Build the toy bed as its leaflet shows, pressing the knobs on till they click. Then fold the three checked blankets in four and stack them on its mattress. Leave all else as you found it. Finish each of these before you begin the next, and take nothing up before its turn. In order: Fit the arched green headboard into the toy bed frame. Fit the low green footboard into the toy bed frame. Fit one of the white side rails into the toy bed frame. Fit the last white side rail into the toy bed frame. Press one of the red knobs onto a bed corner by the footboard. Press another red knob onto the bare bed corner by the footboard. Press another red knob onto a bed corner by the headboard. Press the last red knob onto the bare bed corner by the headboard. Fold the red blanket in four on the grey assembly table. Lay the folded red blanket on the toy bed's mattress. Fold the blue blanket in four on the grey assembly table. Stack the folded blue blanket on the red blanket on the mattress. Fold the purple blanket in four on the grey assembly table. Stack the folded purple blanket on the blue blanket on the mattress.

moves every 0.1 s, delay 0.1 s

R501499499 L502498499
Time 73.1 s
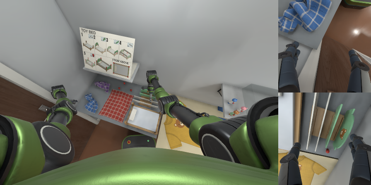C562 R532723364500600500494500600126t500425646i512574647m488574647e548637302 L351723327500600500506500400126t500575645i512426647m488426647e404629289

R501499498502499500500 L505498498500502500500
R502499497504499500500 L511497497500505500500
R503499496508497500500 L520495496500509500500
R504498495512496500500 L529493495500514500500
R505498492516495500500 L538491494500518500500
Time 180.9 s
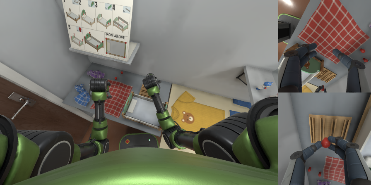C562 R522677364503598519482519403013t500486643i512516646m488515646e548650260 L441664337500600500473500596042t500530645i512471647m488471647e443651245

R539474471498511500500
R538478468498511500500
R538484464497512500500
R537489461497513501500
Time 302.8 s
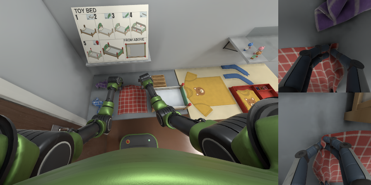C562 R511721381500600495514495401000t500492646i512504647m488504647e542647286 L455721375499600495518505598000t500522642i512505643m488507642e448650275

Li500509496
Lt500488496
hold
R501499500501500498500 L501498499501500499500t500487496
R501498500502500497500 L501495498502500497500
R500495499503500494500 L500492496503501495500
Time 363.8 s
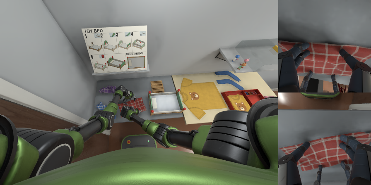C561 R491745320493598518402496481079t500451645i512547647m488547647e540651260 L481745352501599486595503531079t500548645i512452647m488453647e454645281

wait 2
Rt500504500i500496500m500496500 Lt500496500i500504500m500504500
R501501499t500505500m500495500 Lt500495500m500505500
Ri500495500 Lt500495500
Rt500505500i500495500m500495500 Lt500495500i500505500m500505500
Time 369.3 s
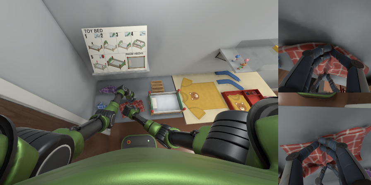C561 R491745322485597517403488480000t500477644i512493643m488493643e543652259 L481745352496599484595509530000t500523643i512509642m488509642e455644282

R499496485501502503500 L503496487497502499500
R499498483501503503500 L504497484497503498500
R499499481502504502500 L505499483497504498500
R499499481502504502500t500501499i500499499m500499499 L505499482497504498500
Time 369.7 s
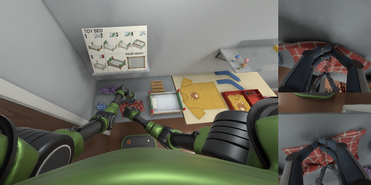C561 R491744318482597517403486481000t500476644i512493643m488493643e546653256 L482744349496598481595509528000t500523643i512509642m488509642e455645280

R499499480502504502500t500504499i500498499m500498499 L505499483497504498500
R499499481501504502500t500501502i500507503m500507503 L505499482497504498500
R499499481501504502500i500508504m500508504 L505500482497504498500
R499500480501503502500t500500503i500510504m500510504 L505500482497504498500
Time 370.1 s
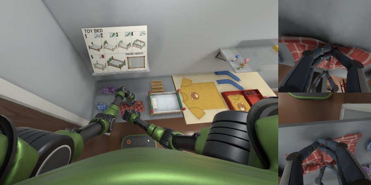C561 R490744312481596520402484485000t500479643i512493643m488492643e549654253 L483744344497597478597508524000t500522643i512509642m488509642e455647277

R499499481502503503500t500503501i500507502m500508502 L504500482497504499500
R499499480502503502500t500505500 L504500482497504499500
R499499482502503502500t500506500i500503500m500503500 L504499483497504499500
Rt500506500
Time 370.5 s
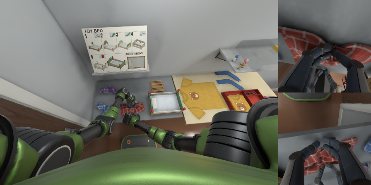C561 R490744307480595522402482488005t500480646i512502647m488503647e552654250 L484744338498597475598507519000t500522643i512509642m488509642e454648274

Rt500505500
R500500497500501501500t500506500 L501500497
Rt500506500
Rt500506500
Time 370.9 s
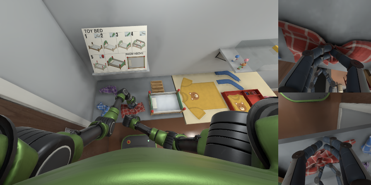C561 R489743304479595524402481490000t500487646i512504647m488504647e553654250 L485744336498596473598507517000t500522643i512509642m488509642e454648273

Rt500506500
R501499499t500501500
R503495499500497499500t500491500i500509501m500509501 L500499500
R506490500500495498500t500475501i500525502m500526502 L499499502
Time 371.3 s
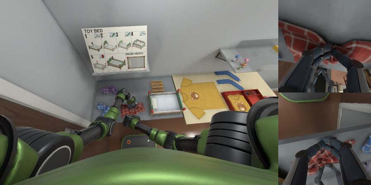C561 R489744304479595524402481491000t500493646i512504647m488504647e553654249 L485744336498596473598507517000t500522643i512509642m488509642e454648272

R509484500501490496500t500467500i500531501m500534501 L499499504
R513480501501487495500t500473499i500531499m500531499 L499499506501499500500
R515479503501483495500m500519498 L499498508
R517481505500480496500 L498498510502499500500
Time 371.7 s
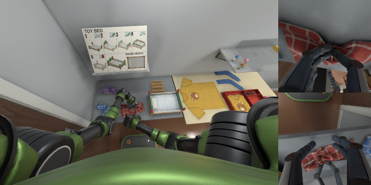C561 R492740304480595522403484483052t500463646i512532648m488533648e556654248 L485744337498596473598507517000t500522643i512509642m488509642e455648274

R517483507500478496500 L498498511502499501500
R518485508500477496500t500499500 L497498511
R517486508500476496500 L497499510501498501500
R517486508500476496500 L497499510
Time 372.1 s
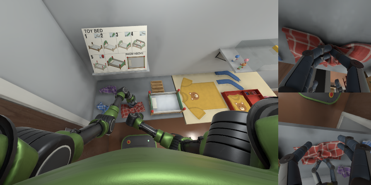C561 R496734306480596518408488462068t500457645i512542647m488542647e562654245 L484744340498597475598507518000t500522643i512509642m488509642e455647276

R517486508500476497500 L497499511502498500500
R517486508501476497500 L497499511502498500500
R516486508501476497500 L497499510502498501500
R515487509500476496500 L497499510501498501500
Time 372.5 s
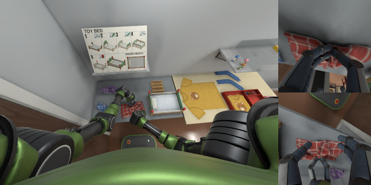C561 R502730308479597512421490440068t500457645i512543647m488542647e566654241 L483743343498597476598507520000t500522643i512509642m488509642e455646279

R513489511499477496500 L497499510501498501500
R511491514497477496500 L497499511502498501500
R509492516497477495500 L497500510
R507493518496476495500 L497500510502498501500
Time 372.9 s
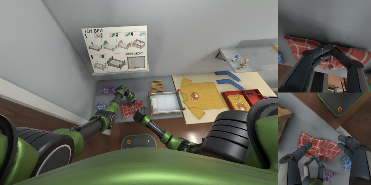C561 R506727312481598506438492422068t500457645i512543647m488542647e568653238 L482743347498597477597508522000t500522643i512509642m488509642e455645282

R507493518496476494500 L497499510
R506493519496476494500 L497499510501498501500
R507494518497477493500 L496499510501498501500
R507494518497477493500 L496499511502498501500
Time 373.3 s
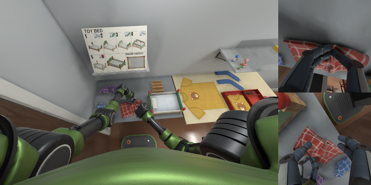C561 R508725317486599497459491409068t500457645i512543647m488542647e565654239 L481743350497598478597508524000t500522643i512509642m488509642e455643284

R506494518497477493500 L497499511
R506494517498477493500 L497500510502498500500
R505494516498479493500 L497500509501498500500
R505495513499481494500 L497499508501498500500
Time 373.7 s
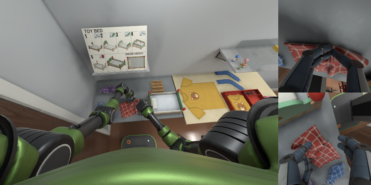C561 R510723323495599491482490402068t500457645i512543647m488542647e562654242 L480743354497598480596508526000t500522643i512509642m488509642e455641288

R504496511499485495500 L498499506
R503497508500489496500 L499499504501499501500
R502498504500493498500
L500499501
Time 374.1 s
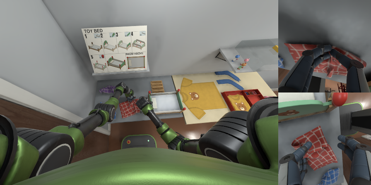C561 R512722327502599489499489401068t500457645i512543647m488542647e560654244 L480744356497598480596508528000t500522643i512509642m488509642e455640290

hold
hold
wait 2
R500500502 L500494500i500505497m500505497
R499500505500499500500 L499487501500498500500t500496499i500493502m500492501
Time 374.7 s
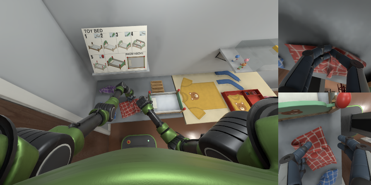C561 R512722327504599490502490401068t500457645i512543647m488542647e560654245 L480744357497598481596509528000t500522643i512509642m488509642e455639291

R498499509500498500500 L497478501500496500500t500510502i500470506m500468506
R497499512500497500500 L494472500500492500500t500520503i500457505m500454505
R496500515500497500500 L490474497500486500500t500522503i500456503m500462504
R495501517500496499500 L487480494499481499500t500514501m500472499
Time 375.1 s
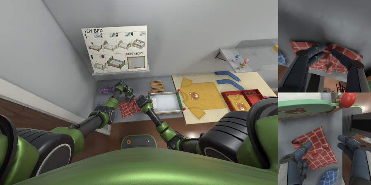C562 R512722329504599489504489401068t500457645i512543647m488542647e558654246 L479739357497598481595509531025t500529644i512487647m488486647e454642286

R493503517500496499500 L484487492499478499500
R491503518501496499500 L483491492499476499500m500492499
R491504517501496499500 L482492492499476499500
R490503517 L482493491499476499500
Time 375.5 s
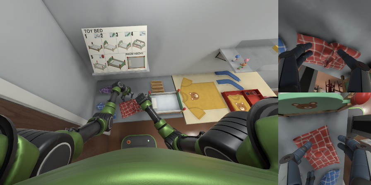C561 R510723335505599489507489401068t500457645i512543647m488542647e555654251 L475733356502598480586508550067t500543645i512459647m488459647e451647277

R491504517500496499500 L482493491499475499500
R491504517 L483494491499475499500
R492506517500496499500 L484496490499475500500
R493507517501497498500 L484500489499476500500
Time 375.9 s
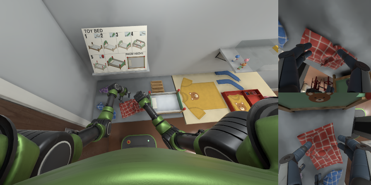C561 R507724340506599490511489401068t500457645i512543647m488542647e552653256 L469731353509598480570508571068t500543645i512458647m488458647e449650269

R493508517501497498500 L486503487499476500500
R494509516501497498500 L486506487499476500500
R493509516501497498500 L487507486499476500500
R494509516501497498500 L487508486500476501500
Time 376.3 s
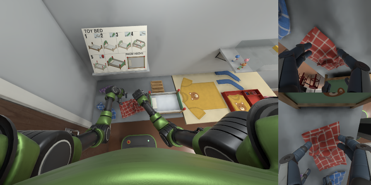C561 R505726346509599491514489402068t500457645i512543647m488542647e548652262 L465732350514597482549509586068t500543645i512458647m488458647e448652262

R494508515501497498500 L488507487500478501500
R496507513500497498500 L489506488500481501500
R497505510 L492505491500485500500
R498504507500498499500 L494503493500488500500
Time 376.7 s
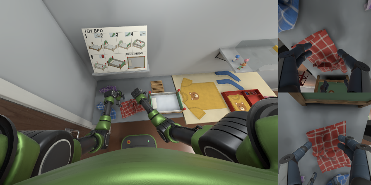C561 R503729351511599491517490402068t500457645i512543647m488542647e545651267 L461734346518597485527510596068t500543645i512458647m488458647e448653255

L497502495
hold
R500500500
hold
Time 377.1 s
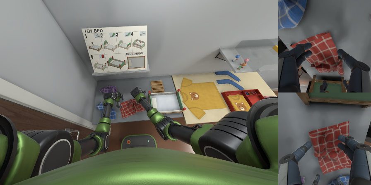C561 R503731353512599491519489402068t500457645i512543647m488542647e544650270 L460735345519597487517510598068t500543645i512458647m488458647e448654252

hold
R500501502501500500500t500504500i500496500m500496500 L501501500t500496500i500504500m500504500
R500502504501499501500t500512500i500488500m500488500 L501502502501500501500t500488500i500511500m500511500
R501505508502498502500t500505500i500496500m500496500 L502504504502500502500t500494500i500504500m500504500
R501507511503497502500i500498500m500498500 L502505505503499502500t500498500i500502500m500502500
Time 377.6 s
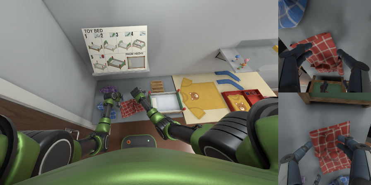C561 R503731353512599492519490402061t500460646i512539647m488539647e543650270 L460736345519597487517510598061t500540645i512461647m488461647e448654252

R501510514504496503500t500501500i500499500m500499500 L503507506504499502500t500498500i500502500m500502500
R500512515504496503500t500510498i500492499m500492499 L504508507505499502500t500489498i500509499m500509499
R500514515504496503500t500503500i500497500m500497500 L504509507505499502500t500497500i500504500m500503500
R500516513504496503500t500501500 L503511506504499502500t500495499i500504499m500504499
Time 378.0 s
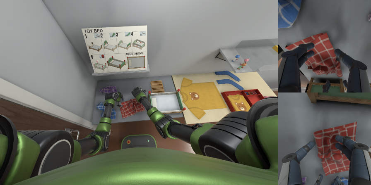C561 R503734357510599496523493403052t500466645i512535647m488534647e543649272 L460738347517598491516507598050t500533645i512466647m488466647e448653253

R501518509t500509499i500493499m500493499 L502512505503500502500t500502501i500500501m500501500
R501520504t500501500i500498500m500498500 L502512503502500501500i500501500m500501500
R501520501t500507499i500494499m500493499 L501511501i500499500
R500517499t500496501i500502501m500502501 L501510500i500500499
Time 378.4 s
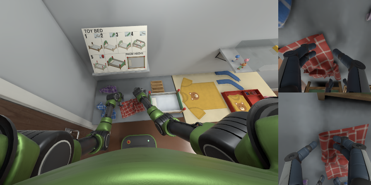C561 R503739361508600499526497403039t500473645i512529646m488529646e542648276 L461742349515599494516503599044t500531645i512470647m488470646e449653254

R500514499 L500508500
R500510498 L500506499
R500506499i500501500 L500504499
Rt500499500
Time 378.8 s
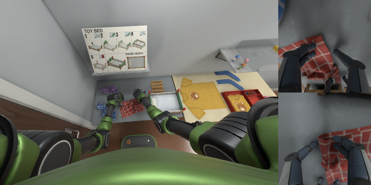C561 R503744361507600499526497404043t500470645i512530647m488530647e540647278 L461745349515599495516503599045t500532646i512470646m488470646e449653256

Li500500501
hold
Rm500500499
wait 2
L501500498
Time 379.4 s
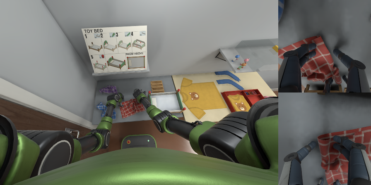C561 R502745361507600499526497404044t500469646i512530647m488530646e540647279 L461745349515599495516503599045t500532646i512470646m488470646e449653256

R501499498 L501500497i500499500
R501499497 L502500495
R502499495 L503500493
R502499494 L503500491i500498501
R502499494 L504500490i500497501
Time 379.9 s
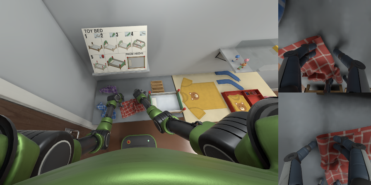C562 R503745360507600499526497403044t500469646i512530647m488530646e541647278 L461745348515599495516503599044t500532646i512471646m488470646e449653255

R501499494 L504500490
R502500494 L504500491i500496501
R502500494 L504500491
L503500492i500496501
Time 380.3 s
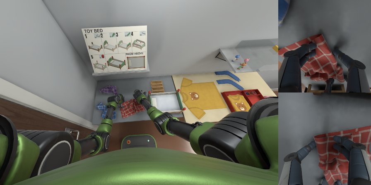C561 R503745359507600499526497403044t500469646i512530647m488530646e541648276 L462745346515599495516503599044t500532646i512471646m488470646e449653253

R501499496m500500501 L503500493
L502500495i500495501
hold
hold
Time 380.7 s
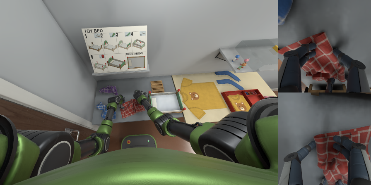C561 R503745358507600499526497404044t500469645i512530647m488530647e542648275 L463745344515599495516503599045t500532646i512470647m488470646e449654251

Rm500501500
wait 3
R501500498t500505500i500495500m500495500 L500500497t500495500i500504500m500505500
R501500497 L500500496i500505500
R501500495t500505500i500495500m500495500 L500500495t500495500i500505500
R501499495t500505500i500495500m500495500 L500500496t500495500i500505500m500504500
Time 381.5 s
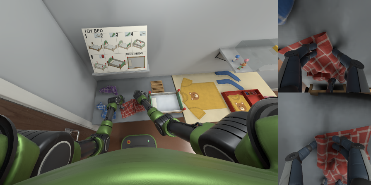C561 R503745357507600499526497404037t500473645i512527647m488527647e542648275 L463745343515599494516503599037t500528646i512473646m488474646e449654250

R502499495t500505500i500495500m500495500 L500500496500500500500t500495500i500505500m500504500
R502499495499500500500t500505500i500495500m500495500 L500500496t500495500i500504500m500504500
R502500495t500505500i500495500m500495500 L500500496t500495500i500504500m500504500
R502500495t500505500i500495500m500495500 L500499496500500500500t500495500i500504500m500504500
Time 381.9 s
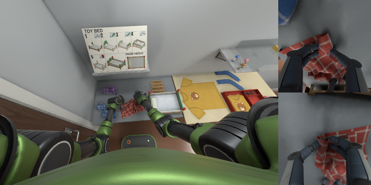C561 R504745356507600499526497404026t500478645i512521647m488521647e543649273 L463745342515599494516504599027t500522646i512478646m488478646e449654249

R501499495499500500500t500505500i500495500m500495500 L500499495499500500500t500495500i500504500m500504500
R501499495t500505500i500495500m500495500 L500499495t500495500i500504501m500504501
R501499495499500499500t500505500i500495500m500495500 L500499495t500495500i500504501m500504501
R502499495t500505500i500495500m500495500 L500499495499500500500t500495500i500504501m500505500
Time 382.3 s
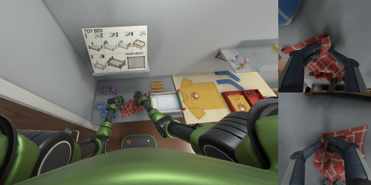C561 R504745355508600498526496404015t500484646i512516647m488516647e543649273 L463745341515599493516504599018t500517646i512483646m488482647e449654248

R502498495t500505500i500495500m500495500 L500499495t500495500i500505500m500506500
R502498495t500505500i500495500m500495500 L500499495t500494500i500505500m500506500
R502498495t500505500i500495500m500495500 L500499495t500494500i500505500m500506500
R501499496t500506500i500495500m500495500 L500499495t500494500i500505500m500506500
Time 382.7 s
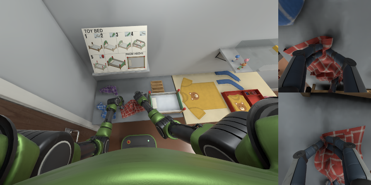C561 R505745353508600497526495404005t500489646i512511647m488510647e544650271 L463745339515599492516505599006t500511646i512488647m488488647e449654247

R501499497t500506500i500494500m500495500 Lt500494500i500505500m500506500
Rt500506500i500494500m500494500 L500499498t500494500i500505500m500506500
Rt500505499i500493499m500493499 Lt500493499i500506500m500507499
Rt500503499i500493499m500492499 Lt500497498i500507499m500508498
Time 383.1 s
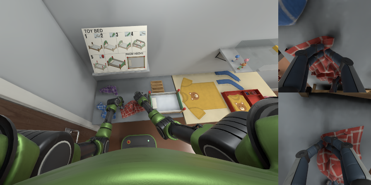C561 R505745353508600497526495404000t500491647i512507648m488508648e544650271 L462745339515599492516505599000t500508647i512491648m488492648e448654246

Rt500512495i500491496m500491496 Li500505499m500508498
Rt500521490i500485493m500485493 Lt500487494i500509496m500510496
Rt500527484i500480489m500481489 Lt500478490i500514493m500515493
Rt500527485 Lt500472485i500519490m500519489
Rt500526485i500481490
